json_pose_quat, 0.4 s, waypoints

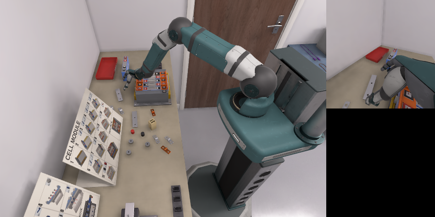R 504 -562 130, 61 -4 -79, -6 -100 0, 57, tips 15 -3 124, 15 96 125, 6 43 74. Base. Camera 495 425 936, -16 -65 -74, -97 25 -1
{"arm": {"position": [0.504, -0.562, 0.130], "rotation": [0.010, 0.947, -0.028, 0.321], "gripper": 0.057, "thumb": [0.015, -0.003, 0.124], "index": [0.015, 0.096, 0.125], "middle": [0.006, 0.043, 0.074]}, "base": [0.000, 0.000, 0.000]}

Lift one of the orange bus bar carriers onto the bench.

{"arm": {"position": [0.406, -0.627, 0.140], "rotation": [0.029, 0.949, -0.093, 0.300], "thumb": [0.015, -0.002, 0.124], "index": [0.015, 0.097, 0.125]}}
